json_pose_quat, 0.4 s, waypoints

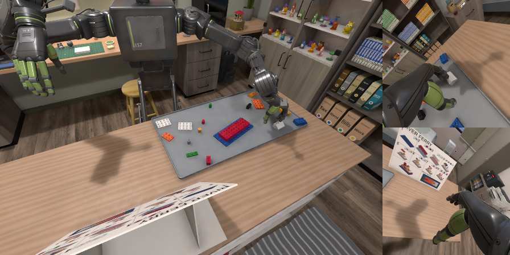R 485 -261 1116, 0 0 -100, 100 0 0, 96, tips 15 -12 123, 21 106 124, 4 106 125, -13 107 122, -28 104 102. L 502 519 863, 0 0 -100, 12 -99 0, 58, tips 15 -10 124, 24 -83 126, 6 -83 125, -10 -40 66, -21 -39 60. Base. Camera 1009 51 1390, -69 13 -71, 17 99 1
{"right": {"position": [0.485, -0.261, 1.116], "rotation": [0.001, -0.707, -0.707, 0.001], "gripper": 0.096, "thumb": [0.015, -0.012, 0.123], "index": [0.021, 0.106, 0.124], "middle": [0.004, 0.106, 0.125], "ring": [-0.013, 0.107, 0.122], "little": [-0.028, 0.104, 0.102]}, "left": {"position": [0.502, 0.519, 0.863], "rotation": [0.001, 0.998, 0.061, 0.002], "gripper": 0.058, "thumb": [0.015, -0.010, 0.124], "index": [0.024, -0.083, 0.126], "middle": [0.006, -0.083, 0.125], "ring": [-0.010, -0.040, 0.066], "little": [-0.021, -0.039, 0.060]}, "base": [0.000, 0.000, 0.000]}

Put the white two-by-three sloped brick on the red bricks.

{"left": {"position": [0.494, 0.569, 0.853], "rotation": [-0.002, 0.982, 0.189, 0.001], "thumb": [0.015, -0.010, 0.125], "index": [0.024, -0.084, 0.126], "ring": [-0.010, -0.040, 0.065], "little": [-0.021, -0.039, 0.059]}}
